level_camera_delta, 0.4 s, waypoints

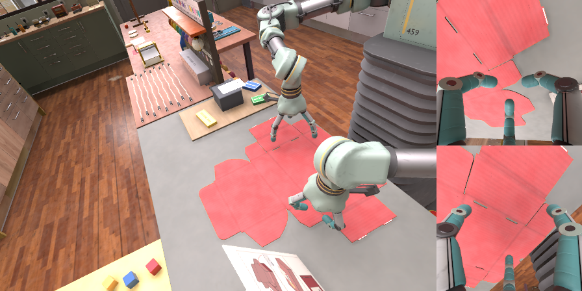R 131 591 649, 0 100 1, 92 -1 40, 140, tips 0 -78 146, 67 39 147, -67 39 147. L 123 586 327, -8 98 19, 39 21 -90, 45, tips 0 31 132, 26 -15 132, -27 -15 132. Base. Camera 650, -16 68 72, 97 23 0

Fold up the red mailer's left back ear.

R500546496499500501501t500500501i500500500m500500500 L500500500500500500501t500500500i500500500m500500500 B500500500
